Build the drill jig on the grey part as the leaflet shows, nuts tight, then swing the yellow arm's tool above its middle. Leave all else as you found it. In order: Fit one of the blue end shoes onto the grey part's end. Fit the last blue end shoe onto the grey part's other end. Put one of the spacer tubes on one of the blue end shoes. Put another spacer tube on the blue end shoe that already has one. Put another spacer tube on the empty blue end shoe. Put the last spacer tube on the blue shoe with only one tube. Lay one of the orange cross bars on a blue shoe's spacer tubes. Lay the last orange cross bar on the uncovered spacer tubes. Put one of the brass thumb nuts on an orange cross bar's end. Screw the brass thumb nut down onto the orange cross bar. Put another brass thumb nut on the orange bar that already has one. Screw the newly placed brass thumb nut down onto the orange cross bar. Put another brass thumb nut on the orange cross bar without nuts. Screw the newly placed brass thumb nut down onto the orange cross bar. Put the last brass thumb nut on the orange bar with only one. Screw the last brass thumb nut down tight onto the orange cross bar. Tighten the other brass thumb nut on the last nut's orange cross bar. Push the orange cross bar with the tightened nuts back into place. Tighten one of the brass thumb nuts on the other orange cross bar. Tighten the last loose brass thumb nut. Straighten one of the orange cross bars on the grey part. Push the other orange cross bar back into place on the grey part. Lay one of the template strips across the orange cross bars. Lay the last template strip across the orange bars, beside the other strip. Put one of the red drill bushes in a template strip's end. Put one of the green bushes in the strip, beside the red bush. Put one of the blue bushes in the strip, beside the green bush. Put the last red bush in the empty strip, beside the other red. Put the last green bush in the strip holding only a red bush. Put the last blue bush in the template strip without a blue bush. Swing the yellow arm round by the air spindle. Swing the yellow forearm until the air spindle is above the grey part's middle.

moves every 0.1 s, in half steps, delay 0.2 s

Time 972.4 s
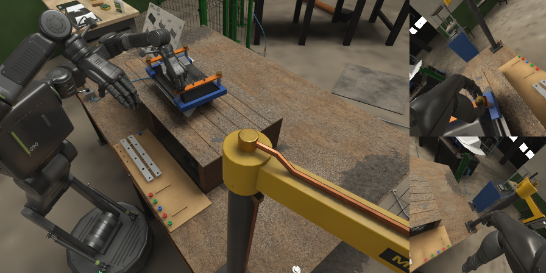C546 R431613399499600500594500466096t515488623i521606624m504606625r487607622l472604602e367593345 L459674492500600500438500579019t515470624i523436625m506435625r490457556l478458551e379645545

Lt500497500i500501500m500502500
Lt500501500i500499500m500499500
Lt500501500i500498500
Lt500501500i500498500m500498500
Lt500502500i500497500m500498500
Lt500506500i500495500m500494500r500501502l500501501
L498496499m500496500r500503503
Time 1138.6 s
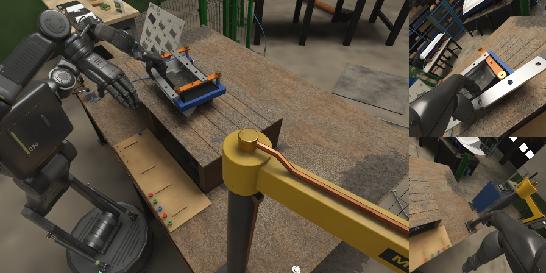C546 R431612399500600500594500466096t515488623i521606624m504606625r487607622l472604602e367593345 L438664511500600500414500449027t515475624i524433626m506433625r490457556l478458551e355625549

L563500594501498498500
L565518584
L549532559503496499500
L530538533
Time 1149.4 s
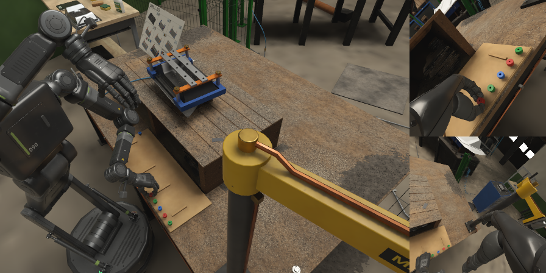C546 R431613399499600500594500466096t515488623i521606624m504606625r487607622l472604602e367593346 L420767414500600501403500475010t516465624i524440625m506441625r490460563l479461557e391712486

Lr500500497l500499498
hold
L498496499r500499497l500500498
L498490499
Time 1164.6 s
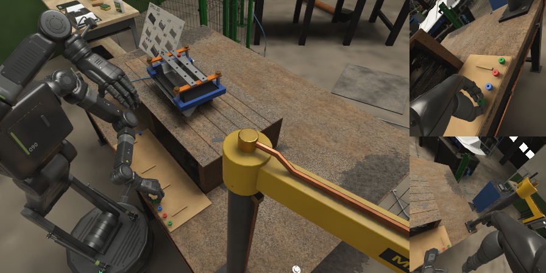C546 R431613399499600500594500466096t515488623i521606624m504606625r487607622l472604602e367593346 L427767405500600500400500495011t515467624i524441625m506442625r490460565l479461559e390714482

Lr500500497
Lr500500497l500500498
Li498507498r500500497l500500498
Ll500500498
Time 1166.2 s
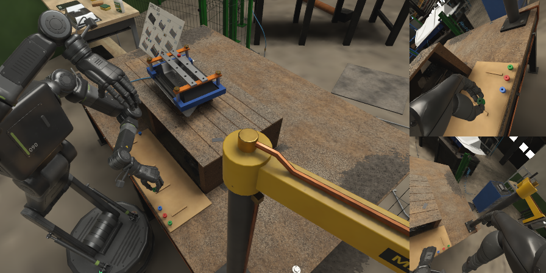C546 R432613399499600500594500466096t515488623i521606624m504606625r487607622l472604602e367593346 L428746414500600500400500507010t515466624i524441626m506442625r490458556l478458551e396704497

L511406574500526500500t502485495e507422595
L511410574500526500500
L512408577500526500500
L512410577500526500500
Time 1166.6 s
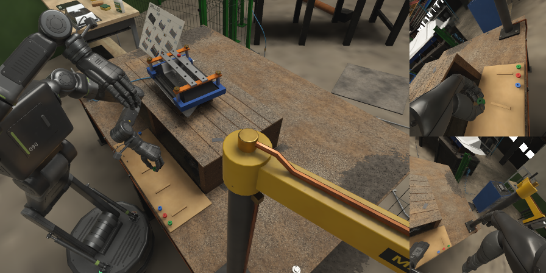C546 R432613399499600500594500466096t515488623i521606624m504606625r487607622l472604602e367593346 L431727429500600500403500526010t515466624i524441626m507442625r490457556l478458551e398689516

L513412580499526502500
L514416582499524502500
L518416584500520500500
L518418584500518500500
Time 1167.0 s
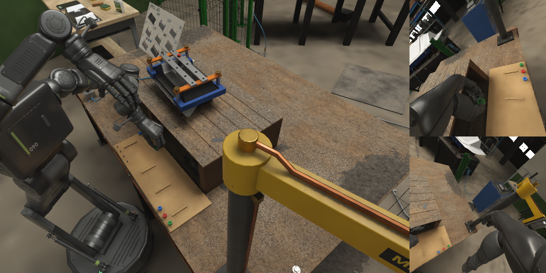C546 R431613399499600500594500466096t515488623i521606624m504606625r487607622l472604602e367593346 L434710446500600500410500543010t515466624i524441626m507442625r490457556l478458551e392668535

L520418584500516500500
L518414577500512500500
L518408573500512500500
L518406566499512502500
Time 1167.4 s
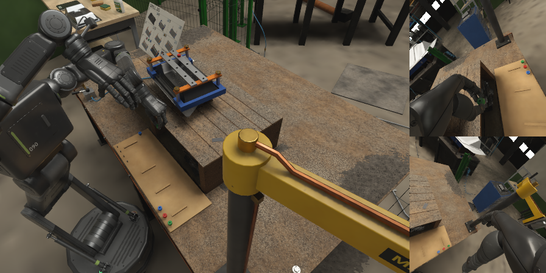C546 R431613399499600500594500466096t515488623i521606624m504606625r487607622l472604602e367593345 L438693463500600501416500554010t515466624i524441626m507442625r490457556l478458551e378646546

L520406567499512502500
L524412573499512502500
L527422583500510500500e474484505
L530436592500508500500
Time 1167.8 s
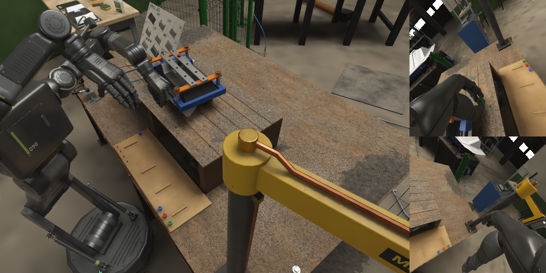C546 R431613399500600500594500466096t515488623i521606624m504606625r487607622l472604602e367593345 L442674477500600500421500561010t515466624i524441626m507442625r490457556l478458551e369636548

L533452600502506501500
L536466605502504501500
L538476604502504501500
L539486606
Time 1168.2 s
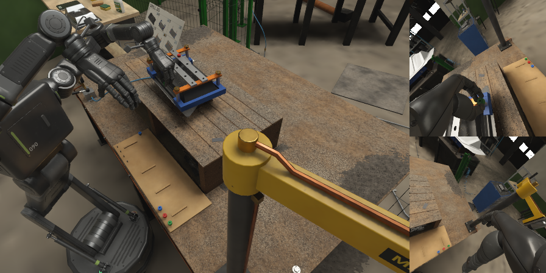C546 R431613399500600500594500466096t515488623i521606624m504606625r487607622l472604602e367593345 L449663497500600500424500565010t515466624i524441626m507442625r490457556l478458551e366635549

L541492607500502500500
L543498608
L541502607
L541512607
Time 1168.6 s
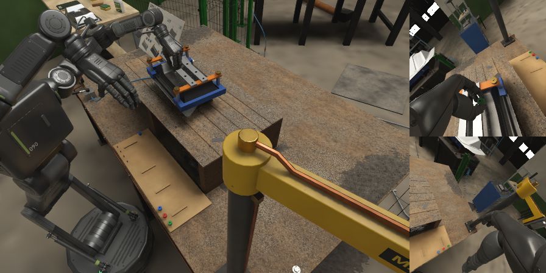C546 R431613399500600500594500466096t515488623i521606624m504606625r487607622l472604602e367593345 L457660519500600499425500566010t515466624i524441626m507442625r490457556l478458551e371638548

L539520602
L529530577
L518530549
L508518524
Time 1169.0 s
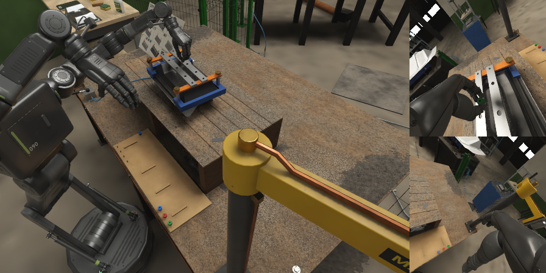C546 R431613399500600500594500466096t515488623i521606624m504606625r487607622l472604602e367593345 L466663541500600498425501566010t515466624i524441626m507442625r490457556l478458551e383648543

hold
L497498497
hold
hold
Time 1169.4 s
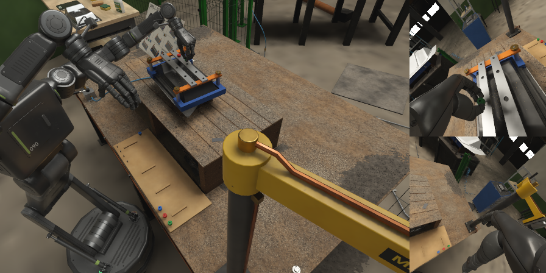C546 R431613399500600500594500466096t515488623i521606624m504606625r487607622l472604602e367593345 L468667546500600499425500566010t515466624i524441626m507442625r490457556l478458551e385649542

L498500499
L498504499499500497500
L498508499497500497500
L497508501494500498500
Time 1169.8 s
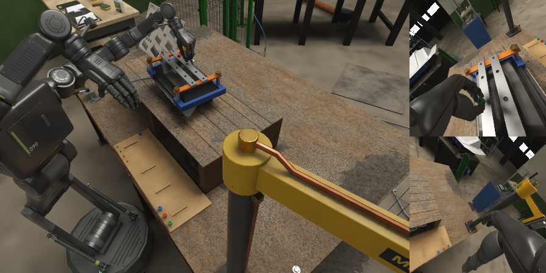C546 R431613399499600500594500466096t515488623i521606624m504606625r487607622l472604602e367593345 L468667546500600500425500566010t515466624i524441626m507442625r490457556l478458551e385649542

L497508501
L496510499498500499500
L497510497
L497510497
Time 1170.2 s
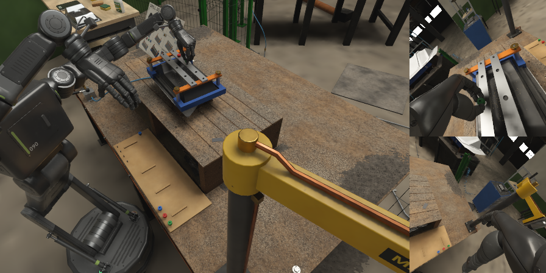C546 R431613399499600500594500466096t515488623i521606624m504606625r487607622l472604602e367593345 L468670546501600497425503566010t515466624i524441626m507442625r490457556l478458551e383649543

L497510497t501485495m499506498
L498496499
hold
hold
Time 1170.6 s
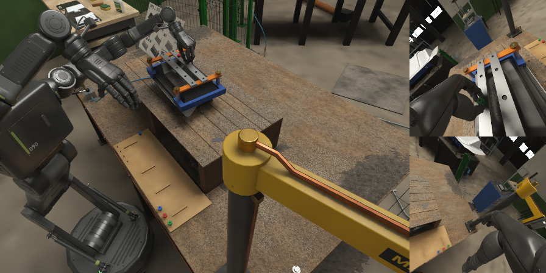C546 R431613399500600500594500466096t515488623i521606624m504606625r487607622l472604602e367593345 L468671546502600497425503566009t515465624i524440626m506442625r490457556l478458551e382648544

hold
hold
hold
L498498495
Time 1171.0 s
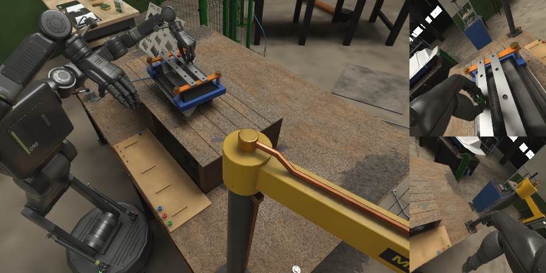C546 R431613399499600500594500466096t515488623i521606624m504606625r487607622l472604602e367593345 L468670546501600497425503566009t515465624i524440626m506442625r490457556l478458551e383649543

L498500493498500499500
L498500493
L497500497
L494498498
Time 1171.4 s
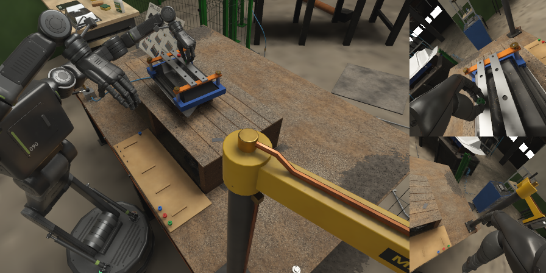C546 R431613399499600500594500466096t515488623i521606624m504606625r487607622l472604602e367593345 L468671546501600496425504566009t515465624i524440626m506442625r490457556l478458551e382648544

hold
L496498499t502486495i498510496
hold
L499498497
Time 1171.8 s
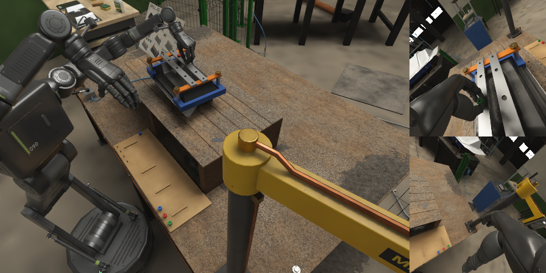C546 R431613399499600500594500466096t515488623i521606624m504606625r487607622l472604602e367593345 L468671546502600496425504566009t515465624i524440626m506442625r490457556l478458551e382648544

L500498496
hold
L497498497
L495498496
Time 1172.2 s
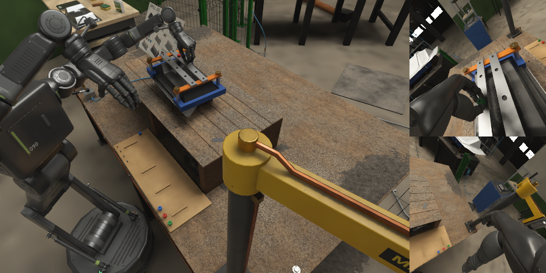C546 R431613399499600500594500466096t515488623i521606624m504606625r487607622l472604602e367593345 L468671546501600496425504566009t515466624i524441625m506443625r490457556l478458551e382648544

L493498497
hold
L496498499
L499500497
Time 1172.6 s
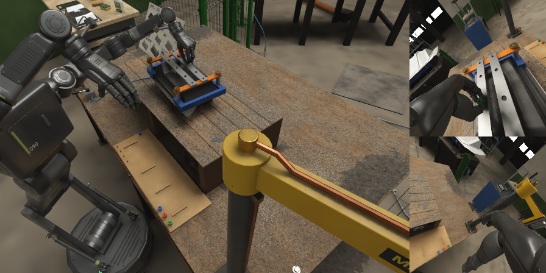C546 R431613399499600500594500466096t515488623i521606624m504606625r487607622l472604602e367593345 L468671546502600496425504566009t515466624i524441625m506443625r490457556l478458551e381647544

L499502497
hold
hold
hold
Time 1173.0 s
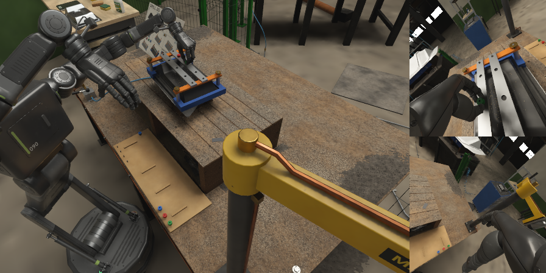C546 R431613399499600500594500466096t515488623i521606624m504606625r487607622l472604602e367593345 L468672546502600496425504566009t515466624i524441625m506443625r490457556l478458551e381648544

hold
hold
L497498497
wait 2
Lt501492498i499505499m500503499
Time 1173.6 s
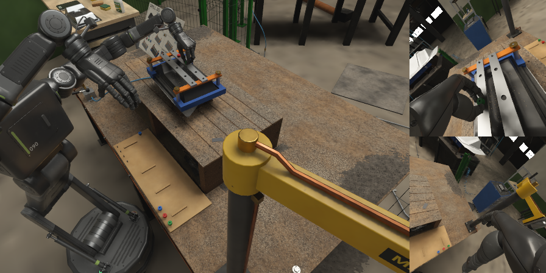C546 R431613399499600500594500466096t515488623i521606624m504606625r487607622l472604602e367593345 L468672546502600496425504566009t515466624i524441625m506443625r490457556l478458551e381648544

Lt500499500i500501500m500501500
Lt500501500i500499500m500499500
Lt500501500i500499500m500498500
L497498497t500501500i500498500m500498500
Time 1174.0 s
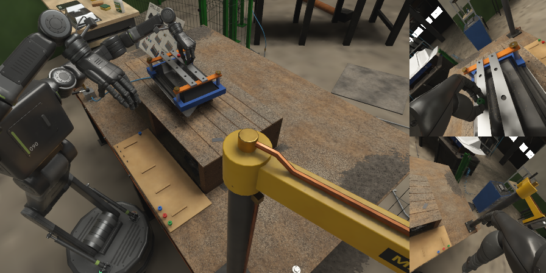C546 R431613399499600500594500466096t515488623i521606624m504606625r487607622l472604602e367593345 L468672546502600496425504566011t514468624i524441626m506442626r490457556l478458551e381648544

Lt500502500i500497500m500497500
Lt501508500i500492500m500491500r500501502l500501501
Lt501508500i500492500m500491500r500502506l501502505
Lt501505500r500501505l500501503
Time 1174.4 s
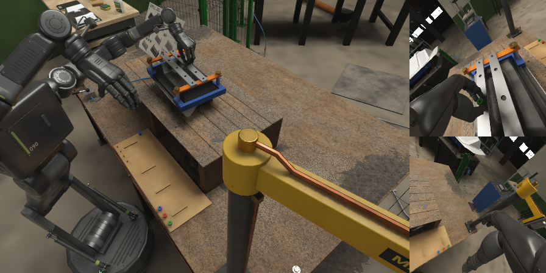C546 R431613399499600500594500466096t515488623i521606624m504606625r487607622l472604602e367593345 L468672545502600496425504566017t514470624i524437626m506439625r490457556l478458551e381648544

Lr500501503l501502503
Lr500500502l501502503
Li499500500m501499500r500500502
Lr500500502l500500502
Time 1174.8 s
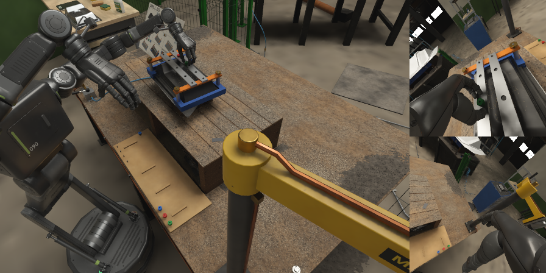C546 R431613399499600500594500466096t515488623i521606624m504606625r487607622l472604602e367593345 L468672545502600496425504566031t515476624i524430626m506431625r490459561l479461555e381648544

Lr500500502
L497496497r500500502l500500501
L497492497r500500502l500500501
L497482497l500500501
L497468497r500501501
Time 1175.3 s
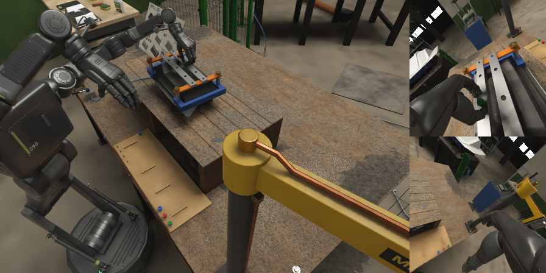C546 R431613399499600500594500466096t515488623i521606624m504606625r487607622l472604602e367593345 L468672545502600496425504566031t515476624i523430626m507430626r490459565l479462558e381648544

L493458489
L489454472500502500500
L477458447
L464472418
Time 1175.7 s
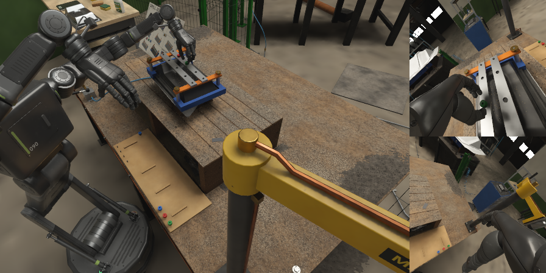C546 R431613399499600500594500466096t515488623i521606624m504606625r487607622l472604602e367593345 L467666544502600496425504566031t515476624i523430626m507430626r490460566l478461559e383648543

L450492398e405414533
L442510391500498500500e406414523
L436530402500496500500e414430513
L430552418500492500500e417438505
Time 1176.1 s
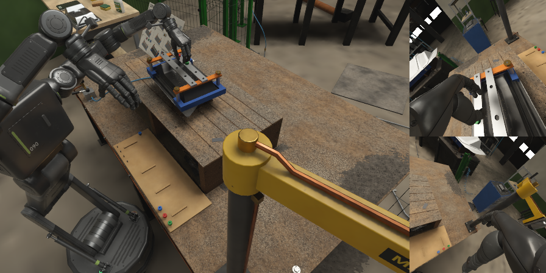C546 R431613399499600500594500466096t515488623i521606624m504606625r487607622l472604602e367593345 L460662528501600497426503567031t515476624i523430626m507430626r490460566l479461559e368634549

L425568442497490501500
L420580462497490501500
L420586474500490500500
L417586482500490500500
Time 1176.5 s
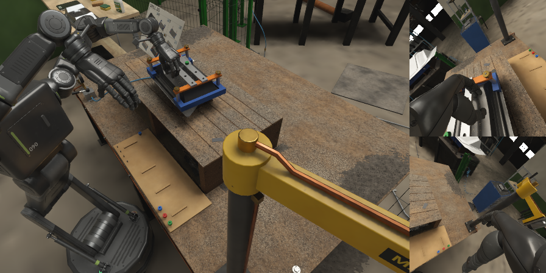C546 R431613399499600500594500466096t515488623i521606624m504606625r487607622l472604602e367593345 L446673513501600498422502563031t515476624i523430626m507430626r490460566l479461559e351623549

L417584482500492500500
L418582480
L419580478502498501500
L417582476501498503500
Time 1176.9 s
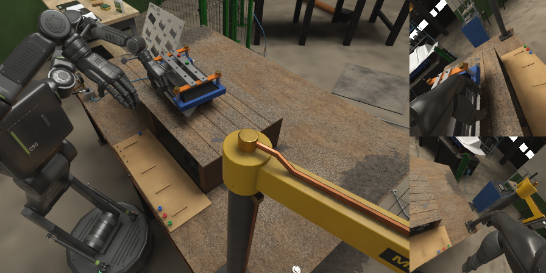C546 R431612399500600500594500466096t515488623i521606624m504606625r487607622l472604602e367593345 L429691510502600498419502558031t515476624i523430626m507430626r490460566l479461559e339618547

L415582475
L417582476502500501500
L419584478502502501500
L422586480502504501500
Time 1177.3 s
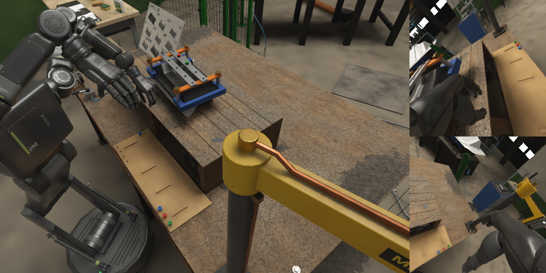C546 R431612399500600500594500466096t515488623i521606624m504606625r487607622l472604602e367593345 L413708506501600498418502557031t515476624i523430626m507430626r490460566l479461559e337613545

L428590488502506501500e588494499
L434596501502506501500e565540516
L446600518500508500500e541570528
L459602536502510501500e544574525
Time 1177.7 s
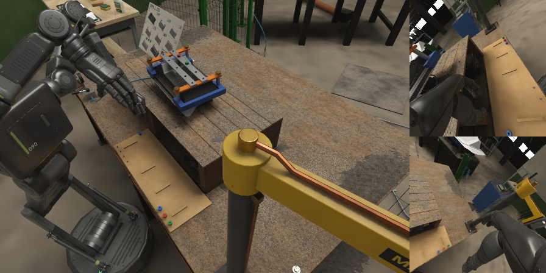C546 R431613399500600500594500466096t515488623i521606624m504606625r487607622l472604602e367593345 L397726503501600500419501559031t515476624i523430626m507430626r490460566l479461559e351612545

L474600546502510501500
L486600550502510501500
L496594545501508503500
L501578530502506501500
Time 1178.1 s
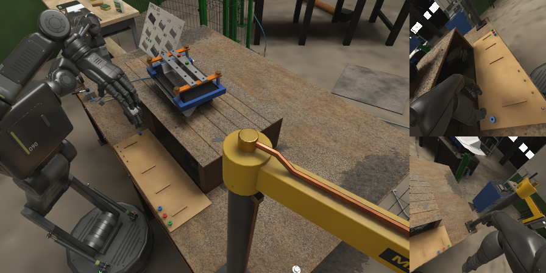C546 R431612399500600500594500466096t515488623i521606624m504606625r487607622l472604602e367593345 L390747511501600500424501564031t515476624i523430626m507430626r490460566l479461559e361628549

L501550515
L500522504
L500504500
L501498498500500500500
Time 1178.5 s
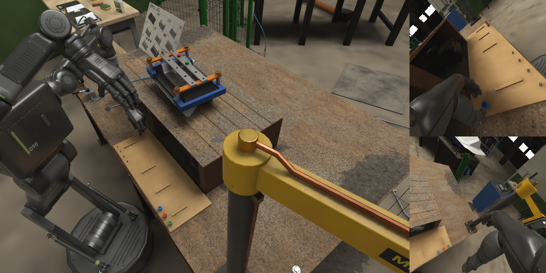C546 R431613399500600500594500466096t515488623i521606624m504606625r487607622l472604602e367593345 L389761517500600500426500567031t515476624i523430626m507430626r490460566l479461559e367638549

hold
hold
hold
hold
